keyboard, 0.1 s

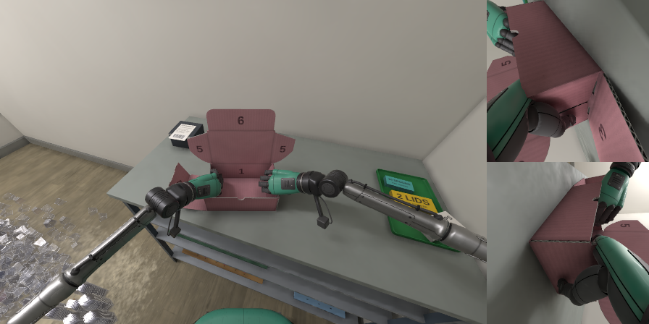R 105 499 386, -8 75 65, -100 -4 -7, 23, tips 16 35 122, 21 74 125, 4 71 125, -12 71 121, -28 70 109. L -114 495 404, -10 51 85, -99 -9 -6, 0, tips 13 -40 124, 21 -53 125, 1 -51 125, -12 -50 121, -27 -48 109. Base. Head 0 40. Camera 534, 0 70 71, 100 0 0

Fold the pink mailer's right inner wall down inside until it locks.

R> x17 thumb 0 2 -1
